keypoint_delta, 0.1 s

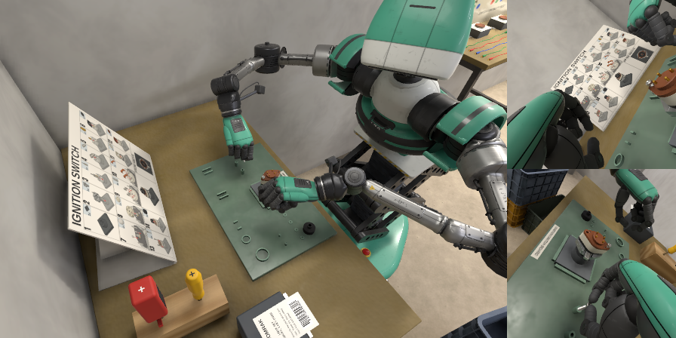R -28 666 654, -3 100 0, 40 1 -92, 0, tips 18 35 106, 19 54 107, 7 44 68, -10 42 60, -22 40 55. L 36 636 445, -59 79 -18, 81 57 -14, 3, tips 18 -34 107, 18 -60 108, 6 -43 74, -10 -40 66, -21 -39 60. Base. Camera 745, 0 74 67, 100 0 0

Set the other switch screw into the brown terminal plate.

R533477473504501500499501499t500502499i500498499m500500500l500500500 L500500500504502499497497500t500500500i500500500m500500500r499500499l500500499 B500500500
